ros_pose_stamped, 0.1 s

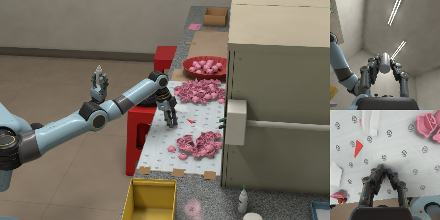R 815 -277 764, 22 -12 -97, -83 -55 -12, 7. L 649 50 930, -11 -39 91, -40 86 32, 26. Camera -255 -1681 1809, 52 71 -48, 80 -60 -1
right_pose: {position: {x: 0.8148, y: -0.2772, z: 0.7640}, orientation: {x: 0.871, y: -0.475, z: 0.126, w: 0.000}}
right_gripper: {position: 0.0075}
left_pose: {position: {x: 0.6493, y: 0.0496, z: 0.9303}, orientation: {x: 0.186, y: -0.097, z: 0.192, w: 0.959}}
left_gripper: {position: 0.0262}

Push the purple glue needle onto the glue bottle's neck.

right_pose: {position: {x: 0.8116, y: -0.2789, z: 0.7671}, orientation: {x: 0.871, y: -0.476, z: 0.121, w: -0.001}}
right_gripper: {position: 0.0080}
left_pose: {position: {x: 0.6496, y: 0.0496, z: 0.9303}, orientation: {x: 0.186, y: -0.096, z: 0.192, w: 0.959}}
left_gripper: {position: 0.0002}
